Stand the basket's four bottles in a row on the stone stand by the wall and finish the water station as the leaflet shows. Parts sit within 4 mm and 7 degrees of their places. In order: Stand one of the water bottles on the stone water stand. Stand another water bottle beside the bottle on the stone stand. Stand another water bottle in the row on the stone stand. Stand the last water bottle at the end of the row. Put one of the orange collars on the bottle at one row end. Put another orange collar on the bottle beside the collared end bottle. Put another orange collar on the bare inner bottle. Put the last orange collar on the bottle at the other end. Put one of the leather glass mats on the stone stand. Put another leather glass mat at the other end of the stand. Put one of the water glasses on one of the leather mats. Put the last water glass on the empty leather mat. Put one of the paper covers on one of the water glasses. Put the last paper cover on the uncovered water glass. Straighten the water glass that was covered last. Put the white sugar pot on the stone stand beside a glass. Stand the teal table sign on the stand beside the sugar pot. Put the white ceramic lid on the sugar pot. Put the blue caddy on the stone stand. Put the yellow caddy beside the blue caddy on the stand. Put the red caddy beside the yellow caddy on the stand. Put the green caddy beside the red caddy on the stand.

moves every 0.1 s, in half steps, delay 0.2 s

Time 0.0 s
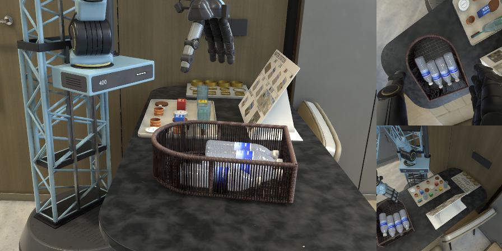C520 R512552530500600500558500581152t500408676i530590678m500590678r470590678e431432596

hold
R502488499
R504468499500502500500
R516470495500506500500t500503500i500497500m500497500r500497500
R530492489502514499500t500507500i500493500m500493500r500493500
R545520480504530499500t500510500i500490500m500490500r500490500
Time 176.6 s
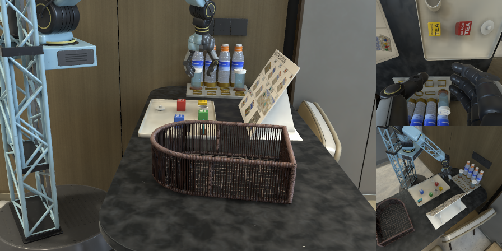C520 R516594687502597523401499511052t500462676i530537678m500537678r470536678e456452603

R507546378512504499500
R506554384509504498500
R504554411506504498500
R503546445504502499500
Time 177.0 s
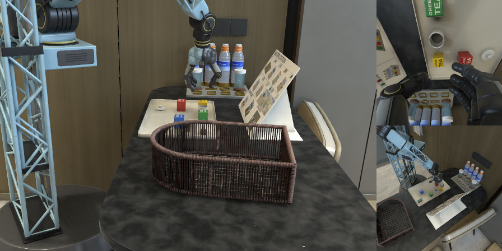C520 R517603661504595532401500514052t500462676i530537678m500537678r470536678e449462580

R500532474
R500516490
R500504497
hold
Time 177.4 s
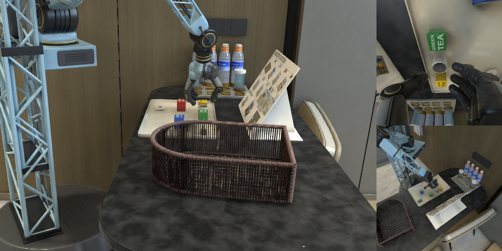C520 R518612650505594534401500515052t500462676i530537678m500537678r470536678e448469573

hold
hold
R498502501
R497512500
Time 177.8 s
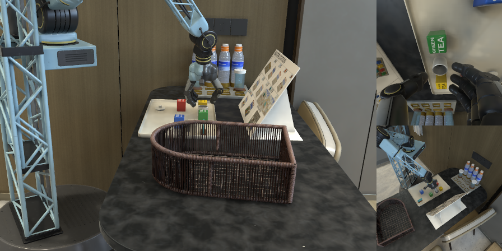C520 R518612650505594534401500515052t500462676i530537678m500537678r470536678e448468573

R496522501
R496526501
R498526501
R500524500
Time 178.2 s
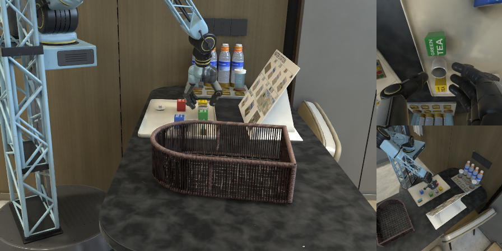C520 R517616650505594534401500515052t500462676i530537678m500537678r470536678e450470574

R500522500t500502500i500498500m500499500r500498500
R500514500t500505500i500495500m500495500r500495500
R500506500r500495500
R500502500t500505500i500495500m500495500r500495500
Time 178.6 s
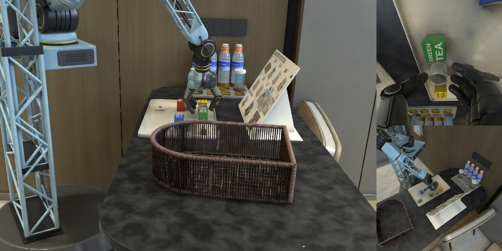C520 R517621650505594534401500515049t500463676i530535678m500536678r470534678e452473574

R500502500t500505500i500495500m500495500r500495500
Ri500495500m500495500
Rt500503499i500499500m500499500r500499500
Rt500506498i500499499m500497499r500499499
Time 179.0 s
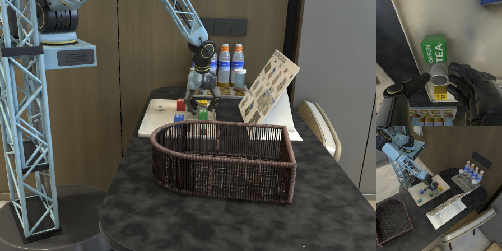C520 R517621650505594534401500515040t500467676i530529678m500531678r470528678e452473574

Rt500509497i500499499m500496499r500498499
R501496502t500508498
R501476502t500508498i500497499m500492498r500497499
R501452502i500497500m500491498r500497500
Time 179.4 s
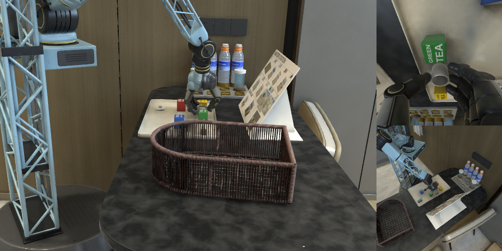C520 R517621650505594534401500515039t500470675i530528677m500533678r470527677e452473574

R502432509t500506499m500490498
R504426522500502500500
R515430552500506500500t500507499i500499500m500489498r500499500
R523440581500508500500i500499500r500499500
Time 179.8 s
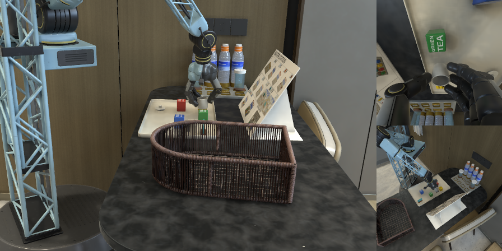C520 R518608652506594534401500516039t500471675i530525677m500533678r470524677e447465575

R531456605500510500500
R534468615500512500500t500505499m500491498
R536480621500514500500t500503499i500501500m500492498r500501500
R537488623500514500500t500502499
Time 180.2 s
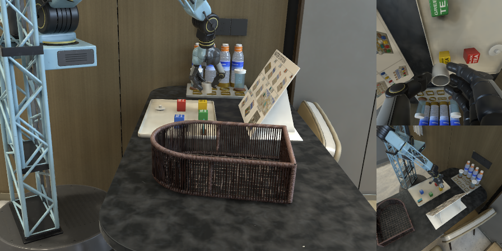C520 R525598676508594533403500525039t500471676i530524677m500533679r470523677e454458591

R535496623502514499500t500502500i500502501m500493499r500502501
R535502620502514499500
R534506618502514499500t500504499m500491498r500501500e547510596
R535510617499514498500t500504499m500493498e545514597
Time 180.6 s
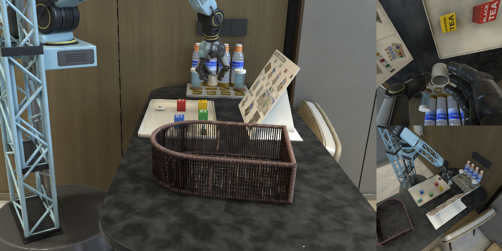C520 R532597698511594532406499533040t500470676i530526678m500532679r470525678e464456612

R534514615499514498500t500503499m500494499e541514605
R534516618500514497500e536516611
R534522618500514497500e531522615
R535528617500514497500m500493498e530528616
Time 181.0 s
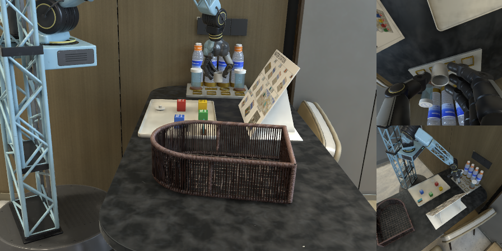C520 R539600723514594531410499543040t500469676i530526678m500532679r470525677e474460633

R534536615500512497500e528538615
R534542608500510497500e525544607
R524544583500508500500t500505499
R515540552
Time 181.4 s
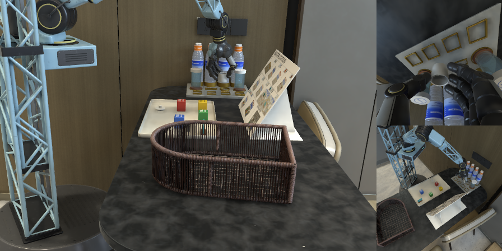C520 R547608748517594530414500551039t500469676i530526678m500531678r470525677e480469656

R507526522500502497500m500493498r500499500
R505512509
R501504502
hold
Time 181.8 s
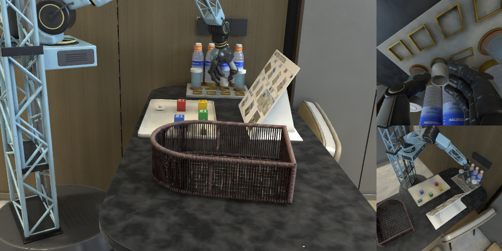C520 R549614755518594529415500553039t500469676i530526678m500532678r470525677e483474664

hold
hold
R502506496501500502500t500504499m500494499r500501500
R504512495
R504516495501500502500
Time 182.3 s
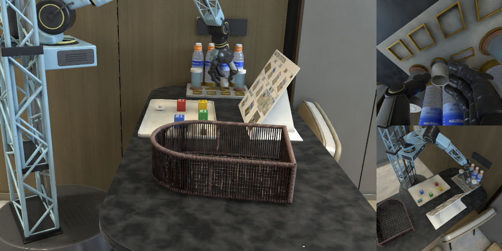C520 R549614755518594529415500552039t500469676i530526678m500532678r470524677e483475664

R502514499501500502500m500493498
R502512499
R502510499t500503499m500494499
R500506500t500501500m500498500
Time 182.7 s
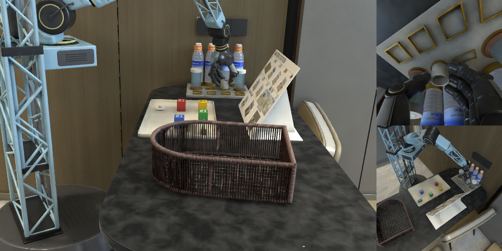C520 R549617755516594530415498552039t500469676i530526678m500532678r470525677e484477663

R500504500t500499500m500501500
R499502498i500501500r500501500
R497502500t500499500i500502500m500501500r500502500
Rt500499500m500501500r500502500
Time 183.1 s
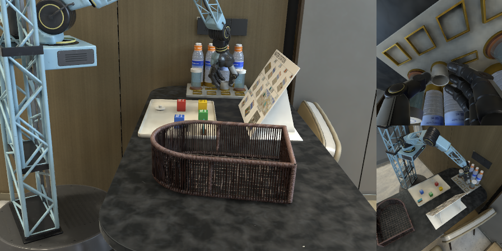C520 R549619754517594530415498552041t500468676i530526678m500533679r470525677e485478663

R498498501t500497500i500504500m500503500r500504500
Rt500495500i500504500m500504500r500504500
Rm500502500
Rt500498500i500504500m500499500r500504500
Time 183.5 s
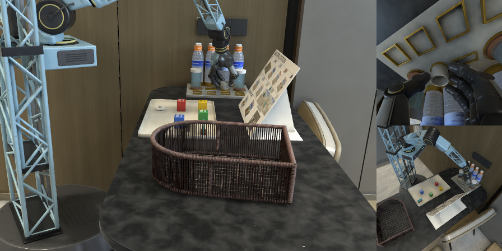C520 R549618754517594530415498553047t500465676i530530678m500535679r470529677e485478664

hold
R499496498t500503499i500498500m500497499r500499500
R495480494t500506499i500493500m500494499r500495500
R491462482500502500500t500509500i500490500m500492500r500491501
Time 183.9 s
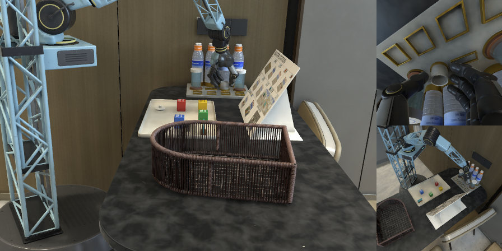C520 R549618754517594530415498552048t500464676i530533678m500535679r470532677e485478664

R486456455498508501500t500511500i500489500m500490500r500489501
R480462429498518504500t500511500i500495500m500489500r500491500
R476468404496536508500t500505500i500495500m500494500r500496500
R473472387494552512500t500505500i500497500m500495500r500497500
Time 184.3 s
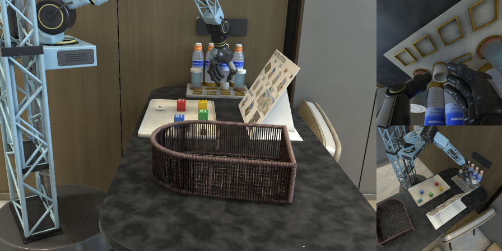C520 R546610746518594528419498558026t500474676i530522678m500524678r470521678e480468659

R472476380494560512500t500502500i500498500m500499500r500498500
R473482377495562514500t500505498i500497499m500497499r500496499
R473484377497562515500t500501500i500499500m500499500r500499500
R474486376497564515500t500503499i500498499m500498499r500498499
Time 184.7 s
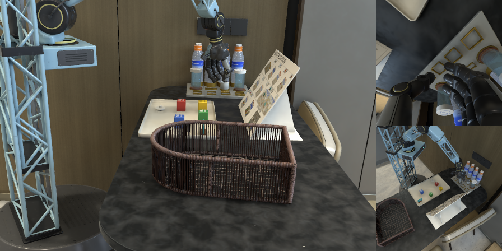C520 R540605721520596518449494586018t500479675i530519678m500520678r470518678e469453656

R474488376499564516500t500499501i500500501m500499500r500501500
R474492376501562514500
R476494372502562516500t500499501
R476494372504562515500
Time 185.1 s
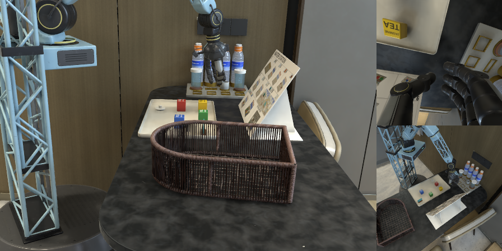C520 R535603694516598510493491599016t500480675i530519678m500519678r470518678e462444650

R476494374505564514500
R475496373507564512500
R476498374509562511500
R475500373510562510500
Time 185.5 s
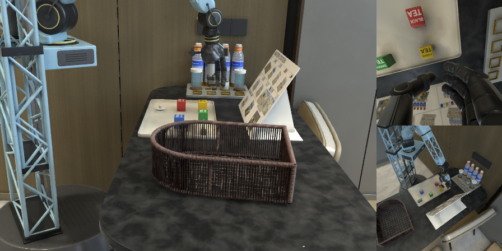C520 R529602667511599508540488591016t500479676i530519679m500518678r470518678e456440639

R475500373511562507500
R475502373512562506500
R472504372512562506500
R473506371512562503500
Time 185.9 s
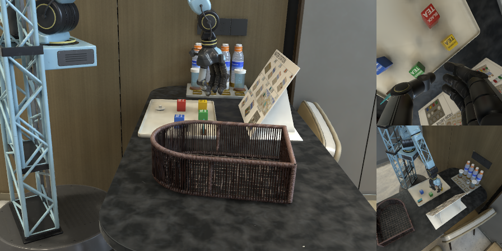C520 R523602637510599513581485557016t500479676i530519679m500518678r470518678e451438624

R475510373514562502500
R473514374513560500500
R474520378512554499500
R475524390509542498500
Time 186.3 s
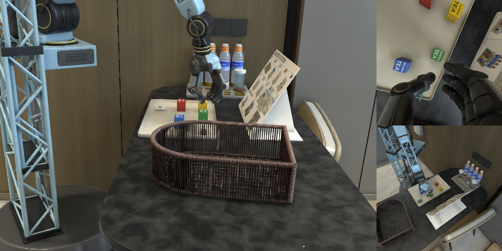C520 R518604610515597516597482515016t500479676i530519679m500518678r470518678e445439608

R482528418504526499500
R489528450502512499500
R496520478
R500508490
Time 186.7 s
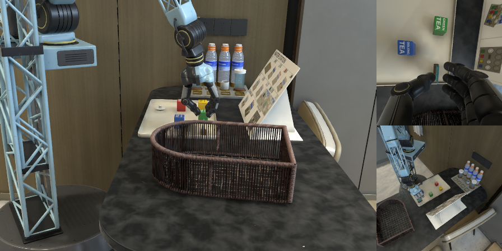C520 R515609596519597517598481498016t500479676i530519679m500518678r470518678e442444595

R500502497
hold
hold
hold
